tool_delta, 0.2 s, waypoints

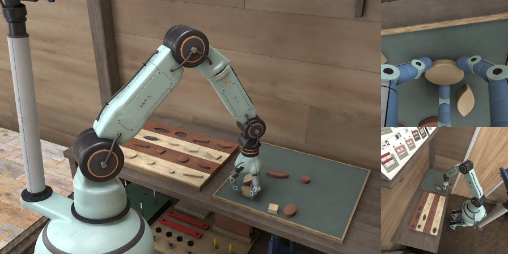R 171 870 1146, 0 100 0, -36 0 93, 41, tips 0 -29 147, 25 14 146, -25 14 146. Base. Camera 904, -1 48 88, 100 3 0

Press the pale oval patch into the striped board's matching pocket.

R505507479500500500485t500502499i496498499m505498498
